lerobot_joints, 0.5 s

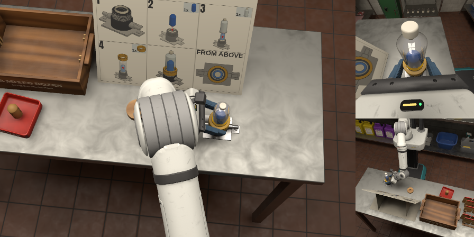R joints -13 56 98 119 -62 -30, 592 -52 53, -1 -79 -61, -100 -1 2, 58. Torso joints 606. Camera 139 58 1192, 37 0 -93, 2 -100 0
{"j1.pos": -13.1, "j2.pos": 56.1, "j3.pos": 98.2, "j4.pos": 119.4, "j5.pos": -61.8, "j6.pos": -29.8, "grip.pos": 53, "t1.pos": 606.2}

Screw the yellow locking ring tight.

{"j1.pos": -12.9, "j2.pos": 51.1, "j3.pos": 113.7, "j4.pos": 89.1, "j5.pos": -50.2, "j6.pos": -20.1, "grip.pos": 64, "t1.pos": 606.0}
